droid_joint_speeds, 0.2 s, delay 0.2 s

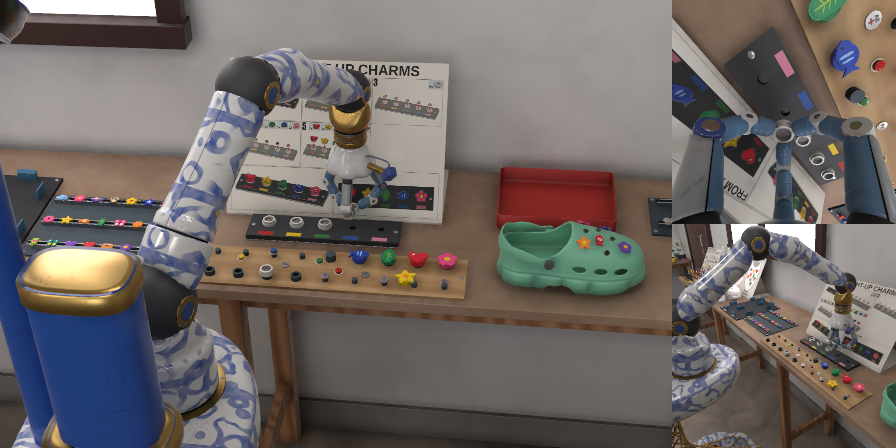R joints 22 44 0 80 1 58 -140, 568 -200 46, -1 2 -100, -47 88 2, 21, tips 0 -19 132, 16 9 132, -16 9 132. Torso joints 451. Base. Camera -1129 -495 1236, 80 15 -58, 16 -99 -4

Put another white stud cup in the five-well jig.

[0.01, 0.04, 0.00, 0.04, 0.00, -0.08, -0.01, 0.87, 0.000, 0.000, 0.000, 0.000, 0.000, 0.000, 0.000, 0.000, 0.000, 0.000, 0.000, 0.000, 0.00]
